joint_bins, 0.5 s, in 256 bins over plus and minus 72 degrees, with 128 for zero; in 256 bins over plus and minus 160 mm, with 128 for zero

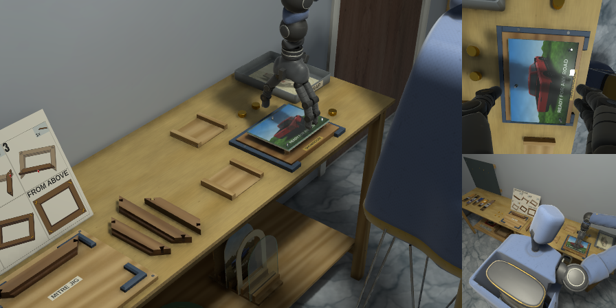R joints 111 39 -121 124 -67 3 -9, 625 -184 94, 0 1 -100, -100 -2 0, 142, tips 0 -83 177, 15 81 179, -15 81 179. Torso joints 650. Base. Camera -494 1402 1253, 53 -63 -56, -76 -65 0

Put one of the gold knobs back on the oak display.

132 131 130 126 132 103 132 181 128 135 128 128 113 128 128 114 128 128 128 128 128
